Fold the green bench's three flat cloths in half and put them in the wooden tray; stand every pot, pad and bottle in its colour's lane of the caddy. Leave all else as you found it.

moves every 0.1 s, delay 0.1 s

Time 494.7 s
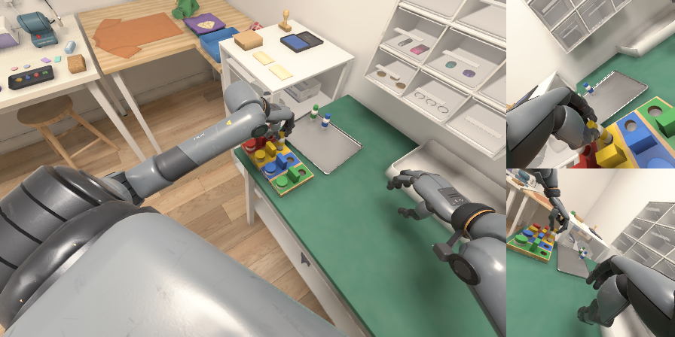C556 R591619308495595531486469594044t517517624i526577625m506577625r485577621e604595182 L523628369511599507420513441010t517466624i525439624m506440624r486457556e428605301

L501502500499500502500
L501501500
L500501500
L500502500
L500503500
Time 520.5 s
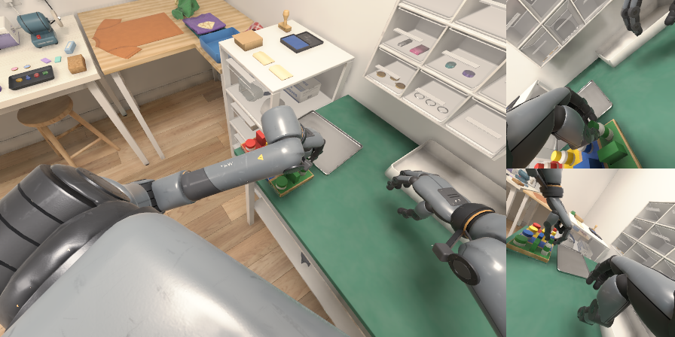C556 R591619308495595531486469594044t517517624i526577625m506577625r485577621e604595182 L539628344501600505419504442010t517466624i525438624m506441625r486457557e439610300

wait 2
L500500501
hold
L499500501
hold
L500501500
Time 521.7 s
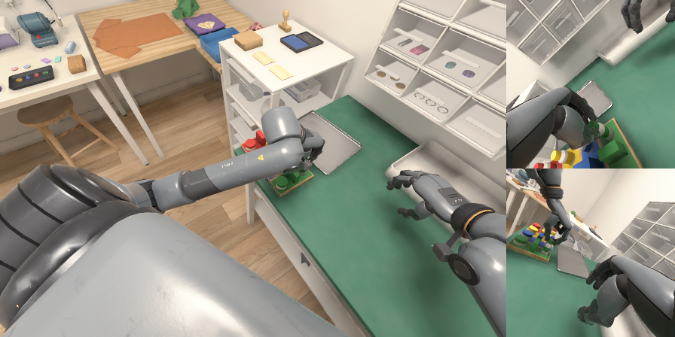C556 R591619308495595531486469594044t517517624i526577625m506577625r485577621e604595182 L539629345501600505419504442010t517466624i525438624m506441625r486457557e438610299

L500503499
L500504499
L500504500
L500503500
hold
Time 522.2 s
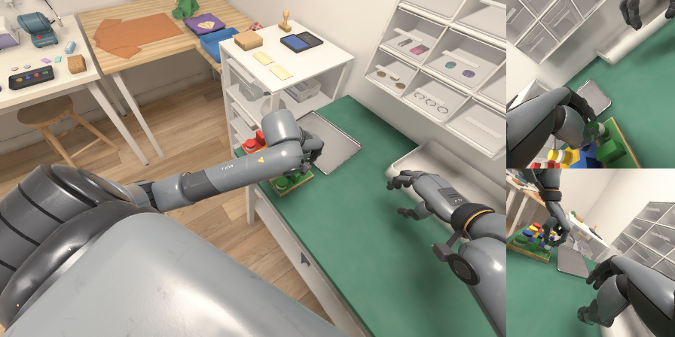C556 R591619308495595531486469594044t517517624i526577625m506577625r485577621e604595182 L539631344501600506419504442010t517466624i525438624m506441625r486457557e438611299

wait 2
Lt500497499i500502499
Lt501500500i500501500m500501500
Lt500501500i500499500m500499500
Lt500502500i500498500m500498500
Lt500502500i500498500m500497500
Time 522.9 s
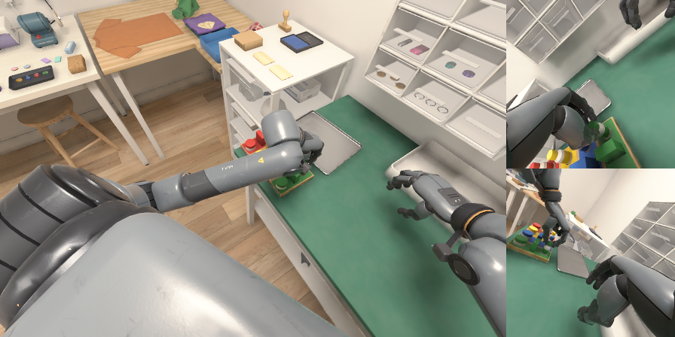C556 R591619308495595531486469594044t517517624i526577625m506577625r485577621e604595182 L539631344501600505419504442012t517467624i525437624m506441625r486457557e438611299

Lt500503500i500497500m500496500
Lt500505500i500497500m500494500r500501502
Lt500504500r500501505
Li500500501r500501505
Lr500501505
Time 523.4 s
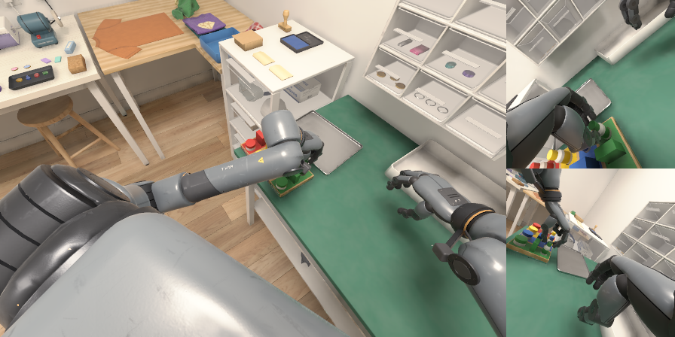C556 R591619308495595531486469594044t517517624i526577625m506577625r485577621e604595182 L539631344501600506419504442023t517472624i525433624m506434625r487458560e438611299

Rt500497500i500503500m500502500r500503500 Li500501500r500501505
L500498500r500501504
Rt500496500i500505500m500504500r500505500 L500494500r500501503
Rt500497500i500503500 L500491500
Rt500496500i500504500m500504500r500504500 L500489500t500501500i500499500
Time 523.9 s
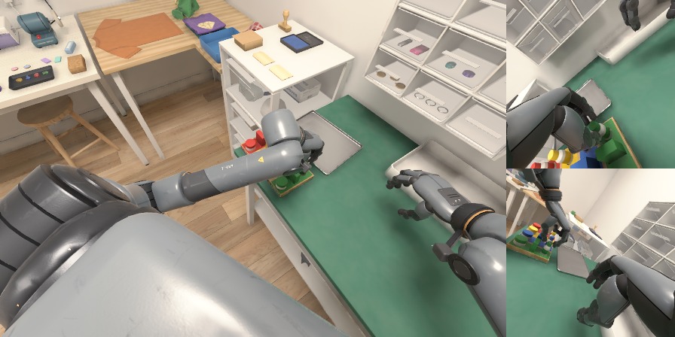C556 R591619308495595531486469594051t516513624i527581625m506580625r484581621e604595182 L539629344501600505419504442023t517473624i525434625m506434625r487460566e438610299

Rt500496500m500504500r500503500 L500488500
Rt500496500i500504500m500504500r500504500 L500487501500500499500t500505500i500495500m500495500
Rt500496500i500504500m500504500 L501485501501500497500t500505500i500495500m500494500
Rt500496500i500504500m500504500r500504500 L502483501501500495500
Rt500496500i500504500m500504500r500504500 L503483501502500493500t500507500i501493500m500493500
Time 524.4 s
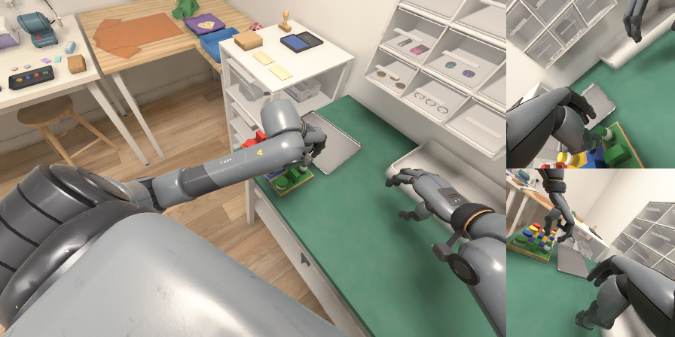C556 R591619308495595531486469594062t516508624i527586625m506586625r484586621e604595182 L540622345504600506419507442032t517477624i526429625m506429625r487460567e439610301

Rt501495500i500504500m500504500r500505500 L504483501502500493500t500504500i500496500m500497500
Ri500504500m500504500 L504484502502499494500t500508500i501492500m500493500
Rt500495500i500504500m500505500r500504500 L505485502503500495500t500503500i500498500m500498500
Rt500496500i500504500r500504500 L504486501503500496500t500507500i501493500m500493500
Rt500495500i500505500m500505500r500505500 L504487501503500496500t500503500i500498500m500497500
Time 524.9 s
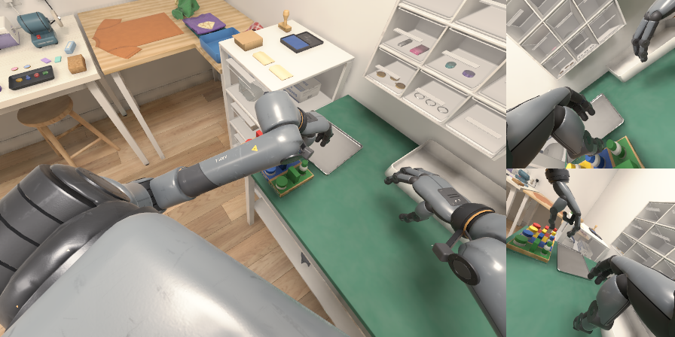C556 R591619308495595531486469594075t517501624i528592625m506593625r483593621e604595182 L542613346515598511420519442047t517485624i526422625m506422625r487460567e439610300

L504488501503500496500t500507500i501493500m500492500
Rt500495500i500505500m500505500r500505500 L505488501502500496500t500503500i500497500m500497500
L505488501502500496500t500507500i501493500m500493500
Rt500496500i500504500m500505500r500505500 L505488501503500497500t500504500i500497500m500497500
L505489501503500497500t500508500i501492500m500492500
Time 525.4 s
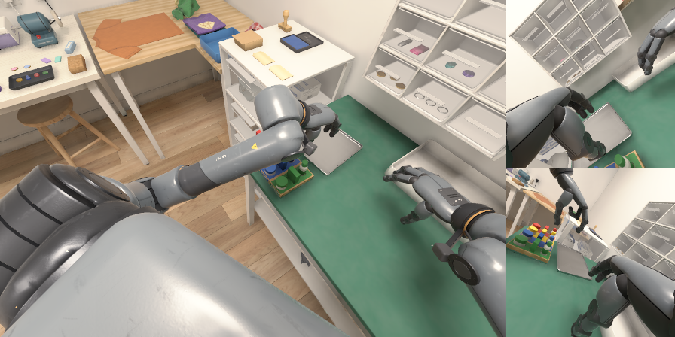C556 R591619308495595531486469594089t517494624i528600625m506599625r483599621e604595182 L545606346522596516422527443063t517493624i527413625m506413625r487460567e441610301

Rt500496499i500503499m500505500r500504500 L506490500502500497500t500504500i500496500m500496500
Ri500502499 L506491501502500497500t500508500i501492500m500492500
Rt500496499i500504499m500504500r500504500 L505492501502500497500t500505500i500496500m500496500
L504494501t500509500i501492500m500492500
L502496500501500499500t501511498i501492500m500488500
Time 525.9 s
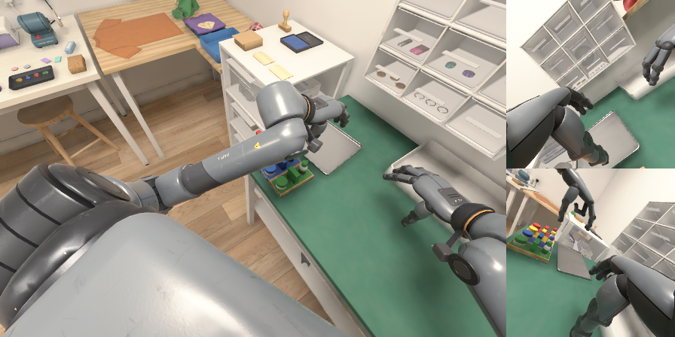C556 R591619308495595531486469594096t516489622i529605624m506606625r482606621e604595182 L548601347527594520424534445082t516503624i528404625m506404625r487460567e443610302

Rr500501500 L501499500
Li501495499
Lt500502499
hold
hold
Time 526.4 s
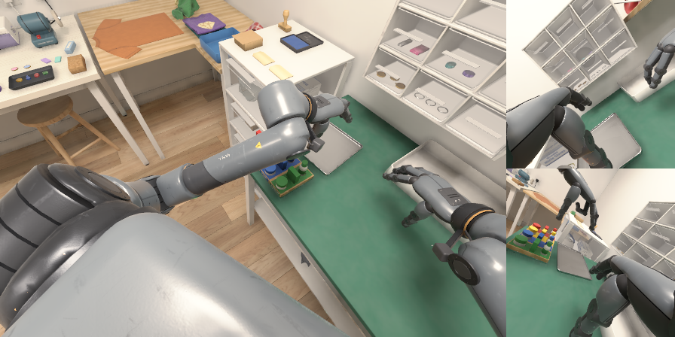C556 R591619308495595531486469594096t516488622i529606624m506606625r482607621e604595182 L549600347528594520424534445096t517512622i529395624m506393625r487460567e443610302

hold
hold
hold
hold
hold
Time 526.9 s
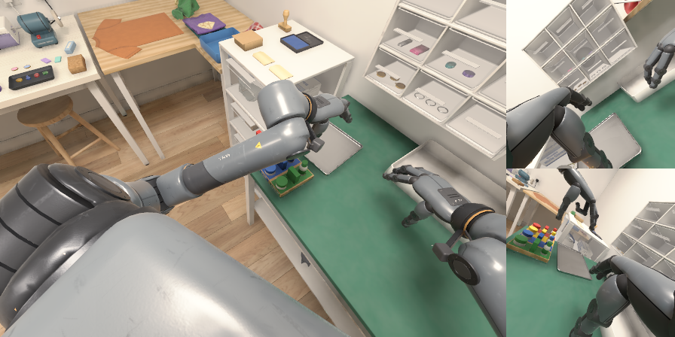C556 R591619308495595531486469594096t516488622i529606624m506606625r482607621e604595182 L549601347528594520424534445096t517513622i529395624m506393625r487460567e443610302

hold
hold
hold
hold
hold
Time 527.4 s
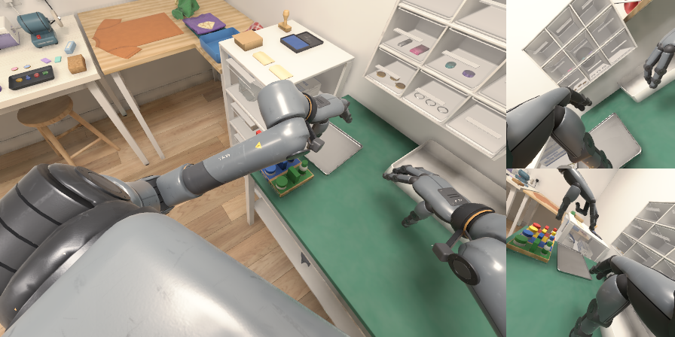C556 R591619308495595531486469594096t516488622i529606624m506606625r482607621e604595182 L549601347528594520424534445096t517513622i529395624m506393625r487460567e443610302

done
